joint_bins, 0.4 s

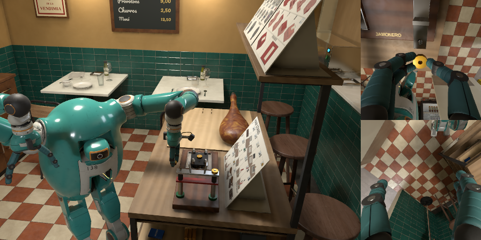R joints 15 130 23 113 137 -94 -53, 301 -321 1194, 0 0 -100, 0 100 0, 126, tips 0 -75 146, 12 74 147, -12 74 147. L joints 101 62 -64 100 -75 101 13, 457 171 1092, 0 -1 -100, 65 -76 1, 18, tips 0 18 145, 12 -17 147, -12 -16 147. Torso joints 473. Base. Camera 1226 -531 1767, -65 63 -42, 69 73 1

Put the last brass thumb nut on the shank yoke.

128 128 128 128 128 128 128 255 128 128 128 128 128 128 128 128 128 126 128 124 116 117 130 113 6 128 128 128 128 128 128 128 128 128 128 128 128 128
